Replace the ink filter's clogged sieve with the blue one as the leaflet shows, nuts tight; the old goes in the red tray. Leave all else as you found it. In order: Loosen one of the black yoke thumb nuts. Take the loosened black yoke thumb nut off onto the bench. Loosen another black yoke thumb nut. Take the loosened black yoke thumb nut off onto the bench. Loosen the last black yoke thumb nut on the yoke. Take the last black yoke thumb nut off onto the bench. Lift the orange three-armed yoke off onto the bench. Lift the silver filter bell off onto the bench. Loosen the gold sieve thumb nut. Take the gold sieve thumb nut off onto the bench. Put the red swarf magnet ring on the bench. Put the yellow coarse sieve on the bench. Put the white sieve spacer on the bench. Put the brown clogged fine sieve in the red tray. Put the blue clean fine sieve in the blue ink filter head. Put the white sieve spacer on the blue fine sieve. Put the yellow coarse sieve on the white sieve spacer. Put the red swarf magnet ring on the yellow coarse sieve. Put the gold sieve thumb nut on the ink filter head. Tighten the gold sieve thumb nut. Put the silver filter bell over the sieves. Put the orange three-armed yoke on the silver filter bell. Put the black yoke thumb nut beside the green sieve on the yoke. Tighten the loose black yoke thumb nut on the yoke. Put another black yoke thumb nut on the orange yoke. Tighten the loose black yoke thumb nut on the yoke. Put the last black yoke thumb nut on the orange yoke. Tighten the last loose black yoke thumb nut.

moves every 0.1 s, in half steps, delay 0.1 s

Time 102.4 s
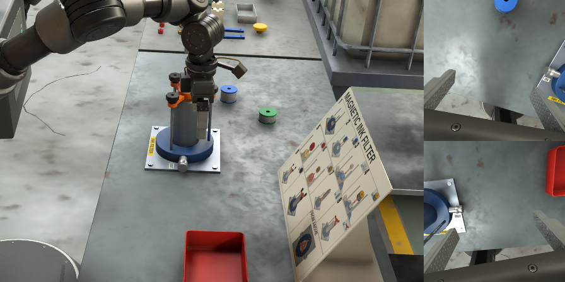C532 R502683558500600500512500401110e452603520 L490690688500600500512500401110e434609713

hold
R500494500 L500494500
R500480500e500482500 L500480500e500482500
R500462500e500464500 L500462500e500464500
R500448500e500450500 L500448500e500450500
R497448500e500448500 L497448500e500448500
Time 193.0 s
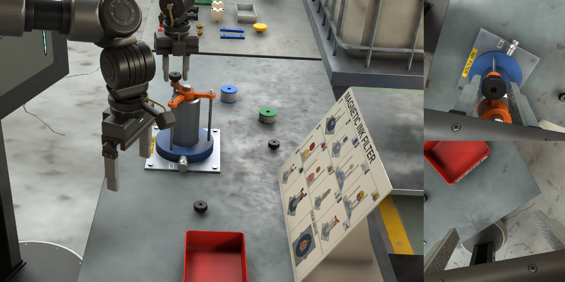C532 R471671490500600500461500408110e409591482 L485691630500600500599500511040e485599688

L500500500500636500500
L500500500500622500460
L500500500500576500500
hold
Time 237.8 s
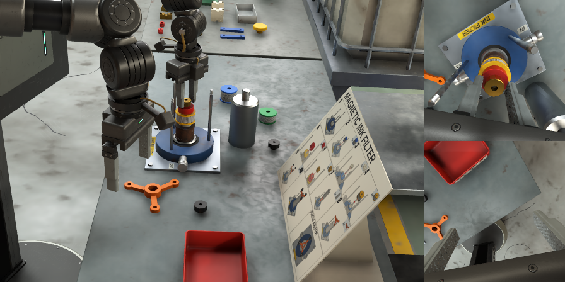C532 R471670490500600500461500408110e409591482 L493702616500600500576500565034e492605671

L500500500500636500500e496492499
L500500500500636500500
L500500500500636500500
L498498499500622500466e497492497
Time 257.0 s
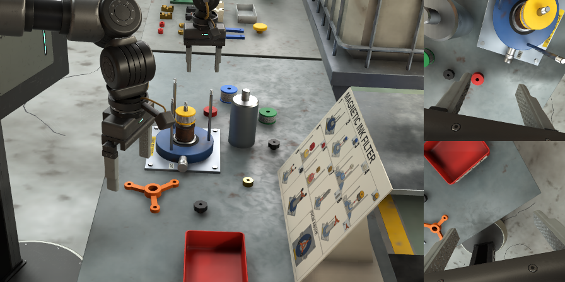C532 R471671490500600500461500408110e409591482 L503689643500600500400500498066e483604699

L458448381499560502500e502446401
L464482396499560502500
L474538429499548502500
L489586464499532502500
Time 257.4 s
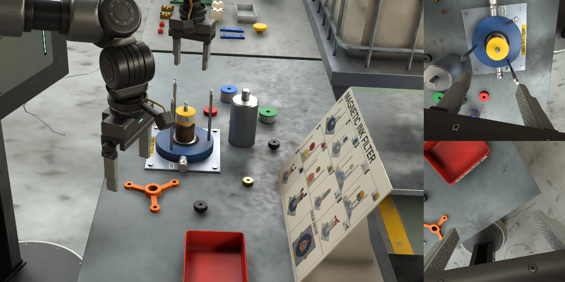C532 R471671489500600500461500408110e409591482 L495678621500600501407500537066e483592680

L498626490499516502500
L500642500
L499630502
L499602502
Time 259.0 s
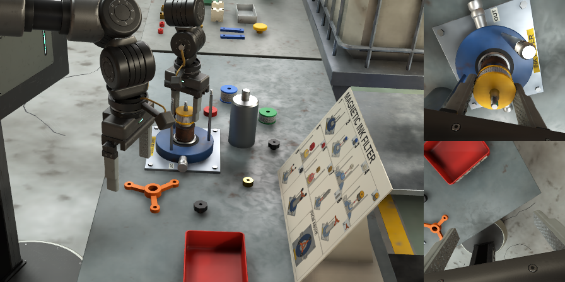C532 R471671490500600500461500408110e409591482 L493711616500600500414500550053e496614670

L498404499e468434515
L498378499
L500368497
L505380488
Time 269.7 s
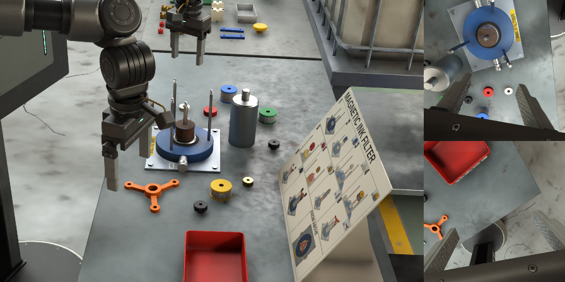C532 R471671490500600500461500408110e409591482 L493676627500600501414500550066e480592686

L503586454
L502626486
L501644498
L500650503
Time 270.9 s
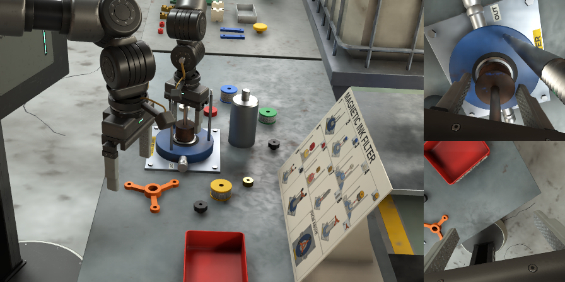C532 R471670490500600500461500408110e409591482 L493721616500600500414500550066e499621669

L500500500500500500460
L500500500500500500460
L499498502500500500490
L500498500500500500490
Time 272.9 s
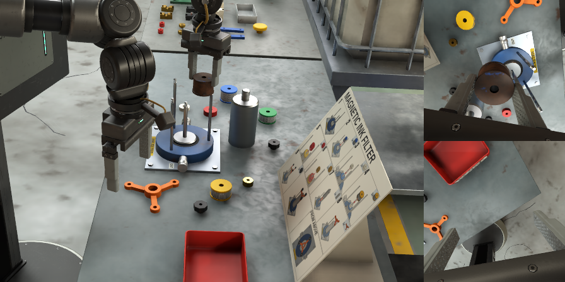C532 R471671489500600500461500408110e409591482 L505676593499600501414499550053e485592651

L543602418
L539608425
L532596440
L523578456
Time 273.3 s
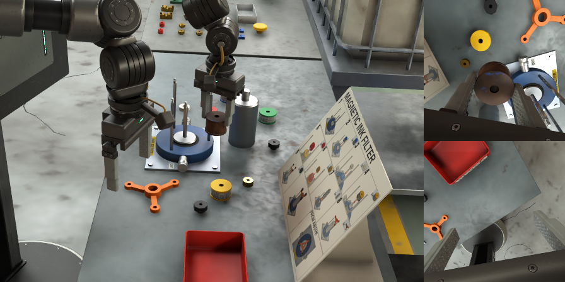C532 R471671490500600500461500408110e409591482 L514695577499600501414499550053e489606632

L513546477
L505522491
hold
hold
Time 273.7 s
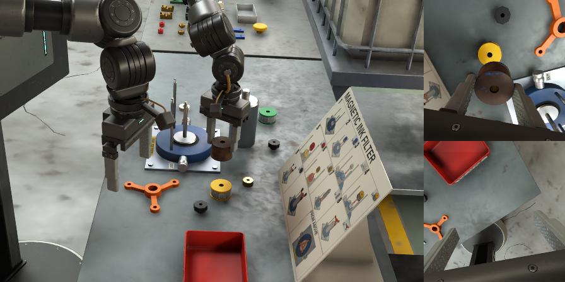C532 R471671490500600500461500408110e409591482 L517705571500600500414500550053e490615624

hold
B501500498
B504500488
B510500472
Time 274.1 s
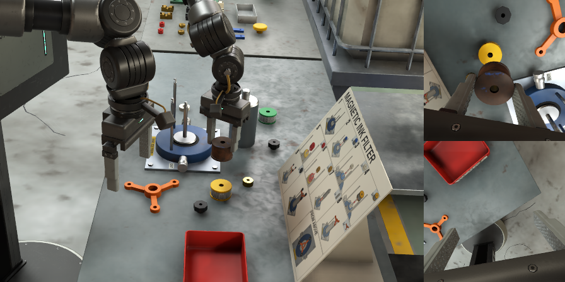C532 R471670489500600500461500408110e409591482 L517705571500600500414500550053e490615624

R498502496 L498500496 B516499454
B521499441
L499500492 B524498433
R498500496 B525498433
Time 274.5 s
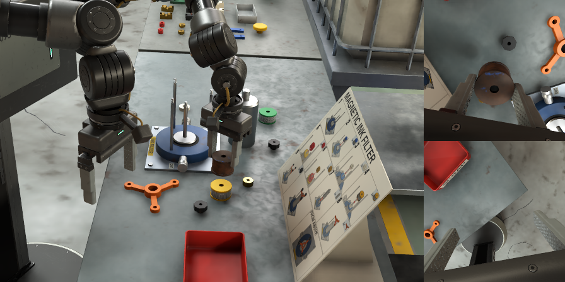C532 R461670476500600500451500413110e399591475 L517705551500600500420500560053e497615607

B524499434
B521499444
B516499454
B510500470
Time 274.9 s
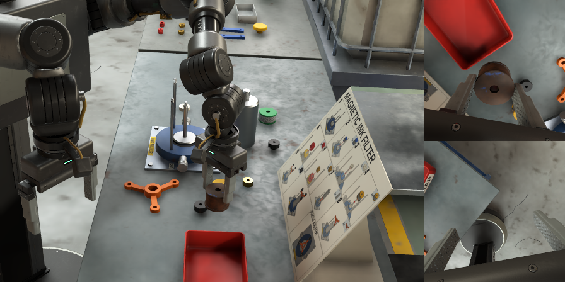C532 R445671455500600500436500423110e383591467 L513705519500600500433500574053e503615578

R500498503 L499498504
R502496507 L501498508
hold
hold
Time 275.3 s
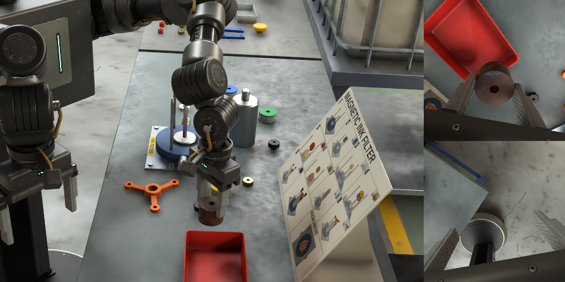C532 R439671450500600500432500427110e378591465 L511705511500600500437500577053e504615570

hold
hold
R500500500
hold
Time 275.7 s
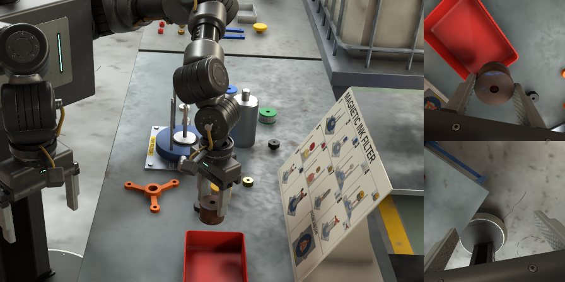C532 R439671450500600500432500427110e378591465 L511706511500600500436500577053e504615570

hold
hold
hold
L503498479
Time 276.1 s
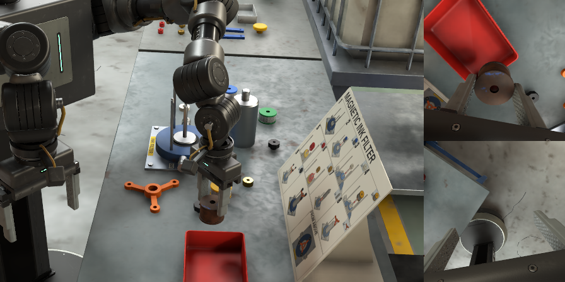C532 R439670451500600500432500427110e379591465 L511705511500600500436500577053e504615570

L509500457
L514512430
L516524418
L513536431
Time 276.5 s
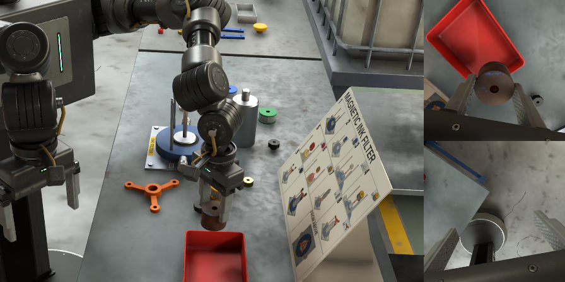C532 R439670451500600500432500427110e379591465 L512706504499600500436499577053e499618563

L507540458e459562453
L505530486
hold
hold
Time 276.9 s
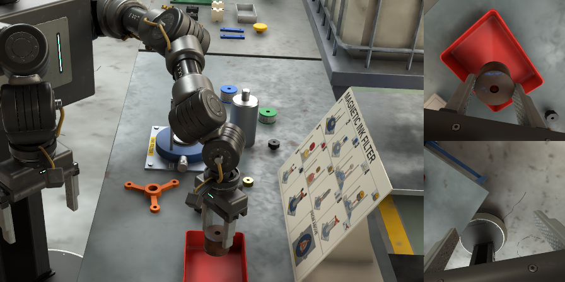C532 R439671451500600500432500427110e379591465 L514713495500600501437499577053e490630553

hold
hold
L500520500
L500542500
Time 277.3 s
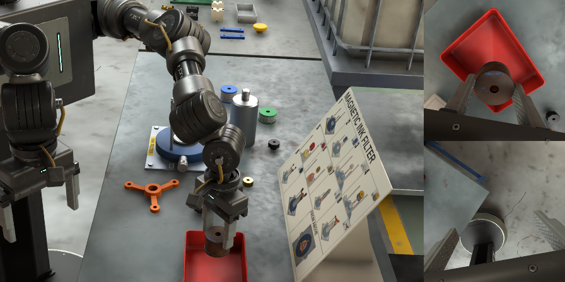C532 R439671451500600500432500427110e379591465 L514713495500600500436500577053e490630553

L499568502
L500578500
L500570500
L500548500
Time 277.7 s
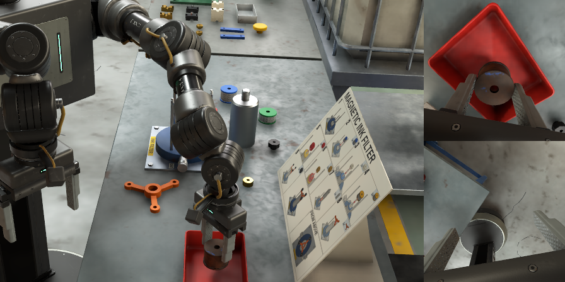C532 R439670451500600500432500427110e379591465 L514724495500600500436499577053e491637552

L500522500
hold
hold
hold
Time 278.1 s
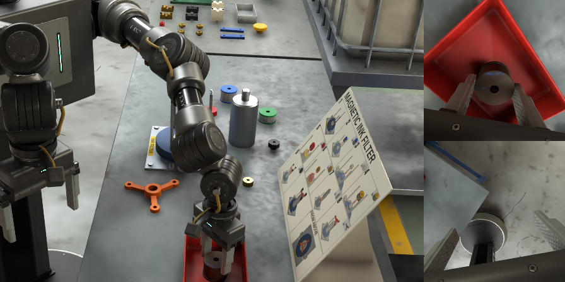C532 R439670451500600500432500427110e379591465 L514730495500600500436500577053e490642552

L500500500500500500513
hold
hold
hold
L500496500
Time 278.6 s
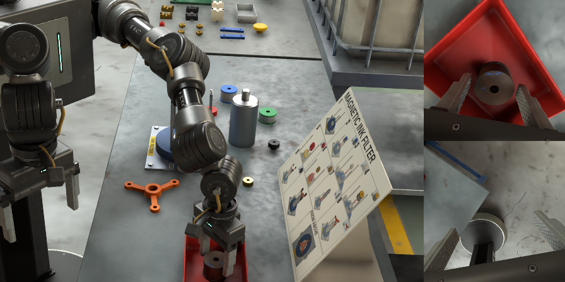C532 R439671451500600500432500427110e379591465 L514730495500600500436500577066e490642552

L500474500
L502446504e505468507
L507414519
L514398544
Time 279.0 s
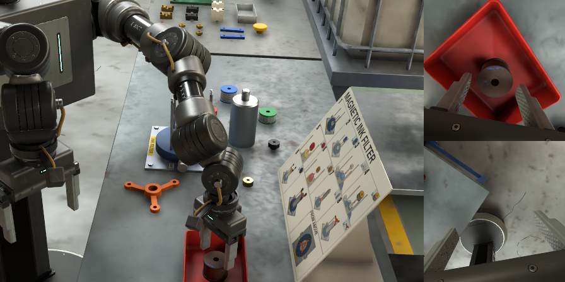C532 R439671451500600500432500427110e379591465 L514724495500600500436500577066e491639552

L531404577
L541428608
L548456627
L550472637
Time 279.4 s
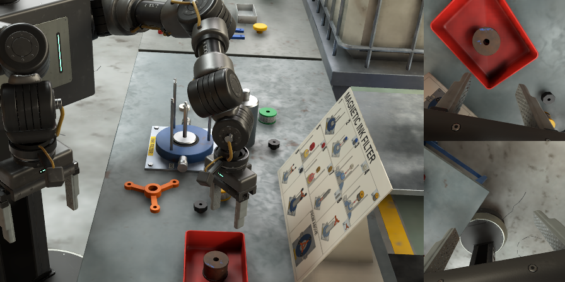C532 R439670451500600500432500427110e379591465 L520708510501600500436501577066e504624566

L550484640e578466632
L549492639
L550500637
L550504640
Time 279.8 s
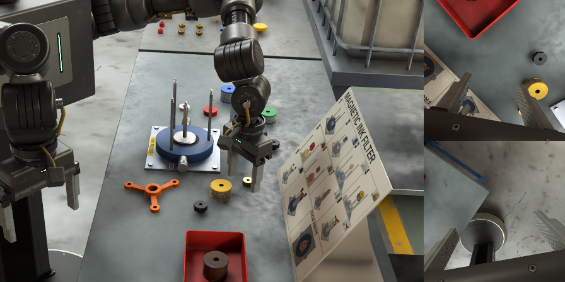C532 R439670451500600500432500427110e379591465 L529705536500600500437501577066e520616592

L551508638
L551508638e528500626
L550510637e519502623
L550510637e512506623
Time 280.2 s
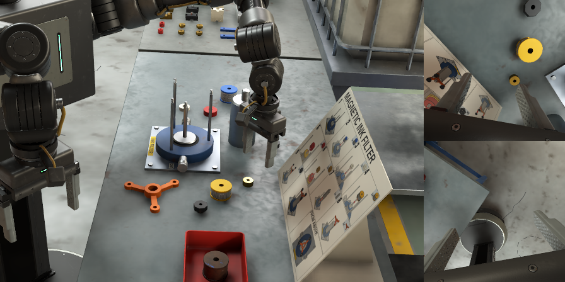C532 R440670451500600500432500427110e379591465 L539706563500600500436500577066e528617617

L548512636e506514620
L550512637e499518616
L548512636e493522614
L550512634e487522609
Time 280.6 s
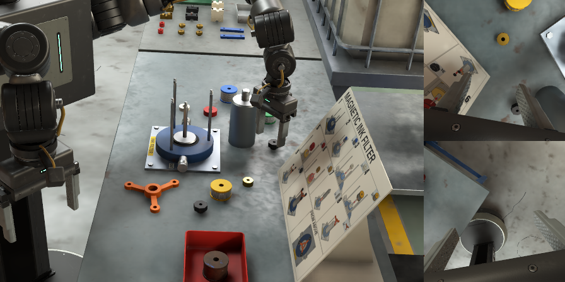C532 R439671451500600500432500427110e379591465 L549708589500600500437500577066e529619641

L550508634
L548506630
L539504607
L529504579
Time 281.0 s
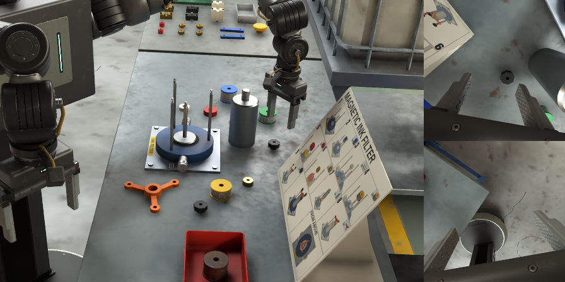C532 R439670451500600500432500427110e379591465 L558710614500600499437500577066e526623661

L516502543
hold
L500498500
hold
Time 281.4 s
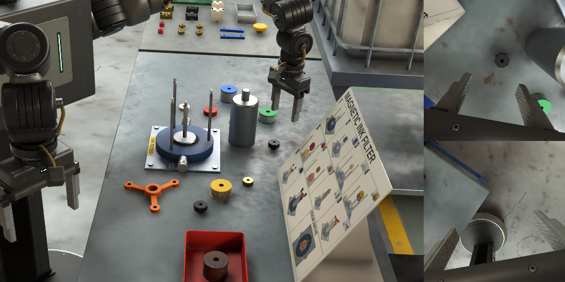C532 R439670451500600500432500427110e379591465 L561711622500600500436500577066e524626668

hold
B499500504
B494500516
B488500534
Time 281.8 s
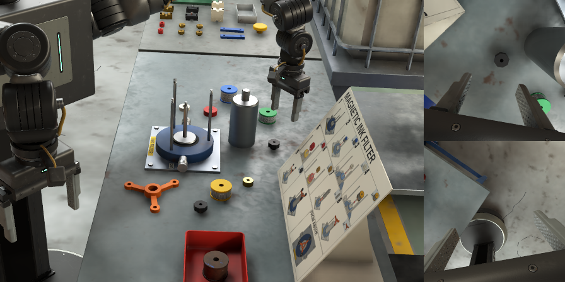C532 R440671451500600500432500427110e379591465 L560710623500600500436500577066e524626668

R500496506 L498498506 B482499552
R501494508 L496500510 B477499566
L499500510 B475498572
R500500503 L499500504 B475498573
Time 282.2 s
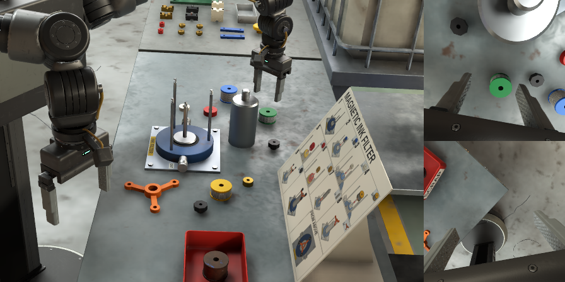C532 R454670466500600500443500418110e390591470 L548711654500600500426500567066e509626690

B476498570
B479499558
B484499544
R498500496 L501498496 B491499526
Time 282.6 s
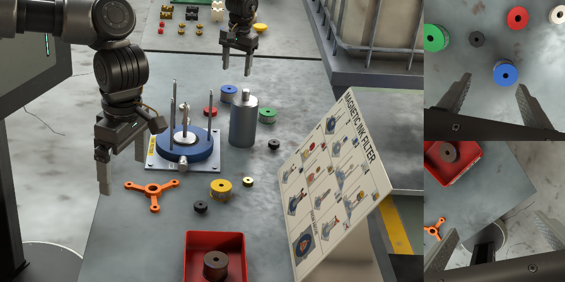C532 R469670488500600500459500409110e406591480 L527710690500600500415500552066e481626718

hold
R499504492 L505500491
hold
hold
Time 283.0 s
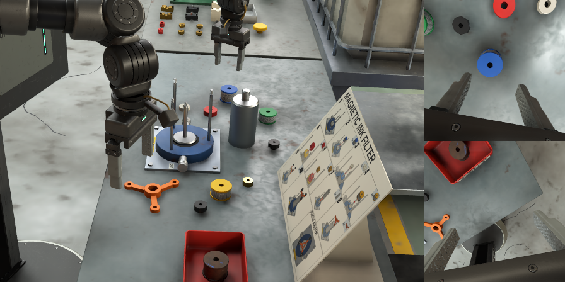C532 R472671491500600500462500407110e410591483 L524710694500600500413500549066e473626724

hold
hold
hold
hold
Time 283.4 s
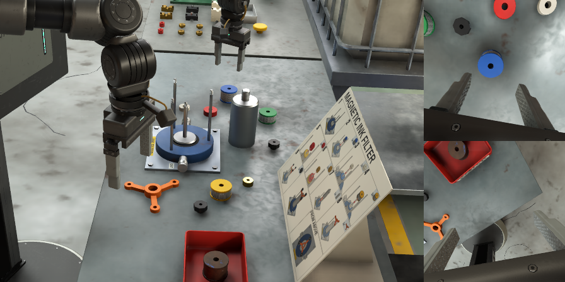C532 R471670491500600500462500407110e409591483 L524710694500600500413500550066e474626724

hold
hold
hold
L504524493 B500500500
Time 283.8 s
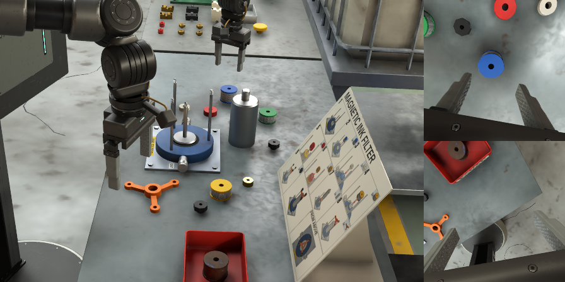C532 R471670491500600500462500407110e409591482 L524710694500600500413500550066e474626724

L506550487500500500503
L505568488
L504566495e514534493
L501544498e506532502
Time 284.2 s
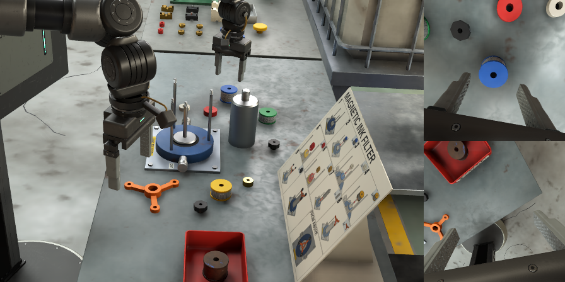C532 R471671491500600500462500408110e409591482 L525720692500600500413500550069e476629722

Le502516501
hold
hold
L500498500
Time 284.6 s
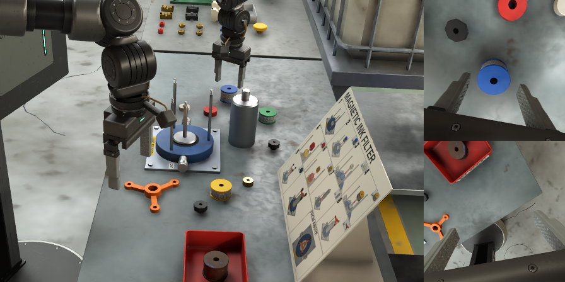C532 R471671491500600500462500408110e409591483 L525724692500600500413500550069e477633722

hold
hold
hold
L500514503
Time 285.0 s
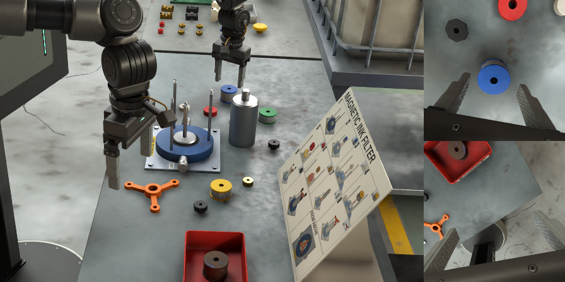C532 R471670491500600500462500408110e409591483 L525724692500600500413500550069e477633722

L503528505
L503538505e506528500
L502538504e504530501
L499526502
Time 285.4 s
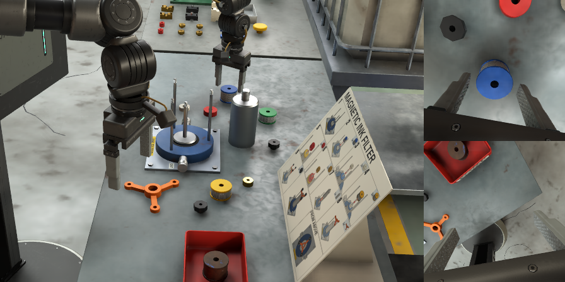C532 R471670491500600500462500407110e409591483 L525729693500600500413500550069e478635722

L498512499500500500460
L500500497500500500460
L498498499500500500460
L500498500500500500460
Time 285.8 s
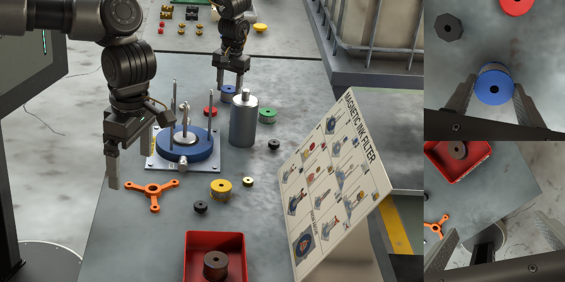C532 R471671491500600500462500407110e409591483 L525731693500600500413500550053e478638722

L500496500500500500490
L500474497500500500490
L497448492500500500490
L488416471
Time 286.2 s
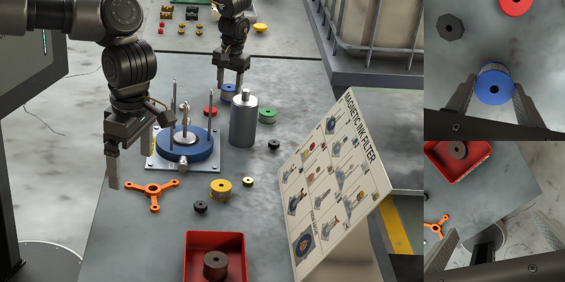C532 R471671491500600500462500407110e409591483 L525729693500600500413500550052e478637722

L478396452
L470388428e499438486
L463390415e505422470
L460398406e507412458
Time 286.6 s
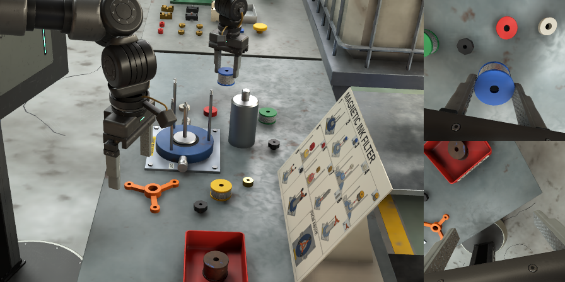C532 R471670491500600500462500408110e409591483 L521710683500600500413500550052e476630722

L458404399e505410451
L455410397e506414444
L453412392e503408436
L452418388e500410431
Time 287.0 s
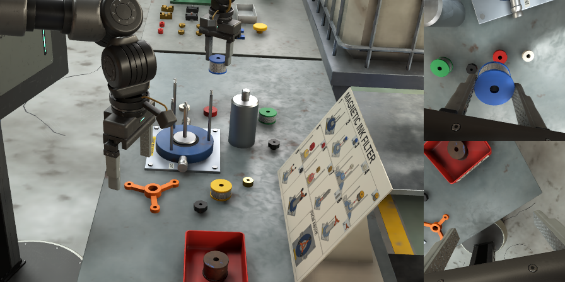C532 R471670491500600500462500408110e409591483 L513692664500600500413500550052e478613713

L450422387500502500500e499418425
L450430384e501432421
L450434381e502440416
L448446377e504448408
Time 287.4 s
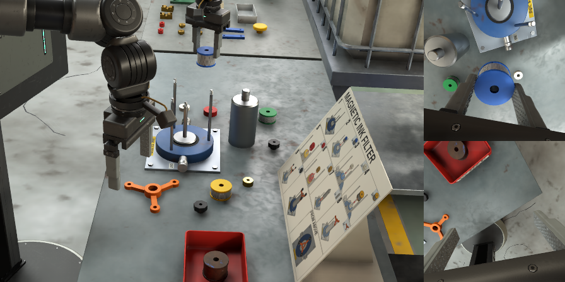C532 R471671491500600500462500407110e409591482 L504677643501600501414500550052e478597699

L447458376e507456405
L452490388499500502500e513476413
L462524410
L477572448
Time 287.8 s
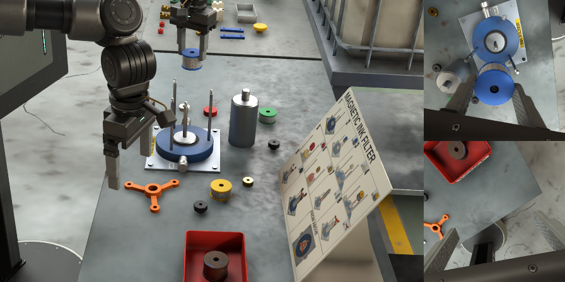C532 R471671491500600500462500407110e409591483 L495671621501600501414500550052e479589681

L492600479
L500602497
L500580500
L498546499
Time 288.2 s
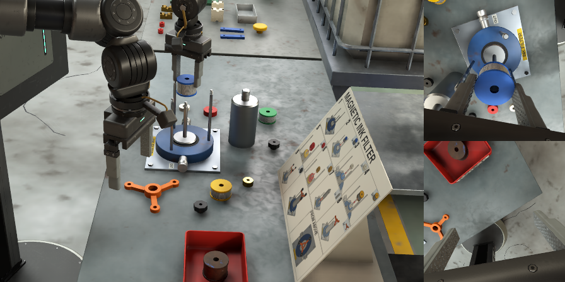C532 R471671491500600500462500407110e409591482 L493688616500600500414500550052e486597674

hold
hold
hold
hold
